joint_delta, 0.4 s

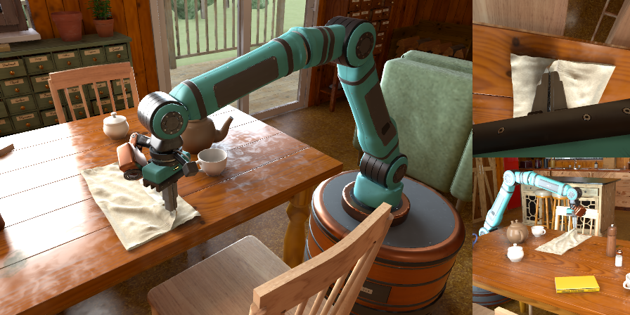R joints -15 29 75 0 75 66, 905 231 827, 2 1 -100, 77 63 2, 1. Camera 979 909 1331, -29 -82 -49, -94 33 0

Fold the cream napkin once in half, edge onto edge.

R498470513502473679499
